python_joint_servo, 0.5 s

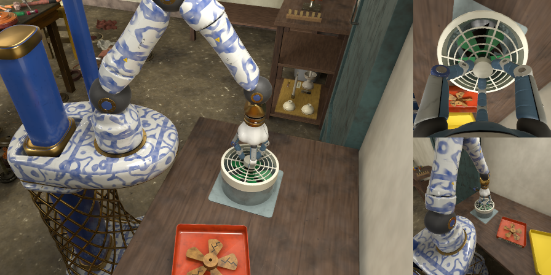R joints -7 27 -7 118 5 35 20, 463 3 128, 1 0 -100, 92 -40 1, 37, tips 0 -25 146, 24 14 147, -22 13 146. Torso joints 580. Base. Camera 404 -755 879, -8 74 -66, 99 10 0
arm.servo_j([-0.116, 0.472, -0.124, 2.061, 0.091, 0.606, 0.344])
arm.gripper.move(0.037)
arm.move_thumb(0.000, -0.025, 0.146)
arm.move_index(0.024, 0.014, 0.147)
arm.move_middle(-0.022, 0.013, 0.146)
torso.move(0.580)
base.move(0.000, 0.000, 0.000)

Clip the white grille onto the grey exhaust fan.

arm.servo_j([-0.145, 0.230, -0.146, 2.214, 0.061, 0.478, 0.369])
arm.gripper.move(0.084)
arm.move_thumb(0.000, -0.052, 0.147)
arm.move_index(0.045, 0.026, 0.147)
arm.move_middle(-0.045, 0.026, 0.147)
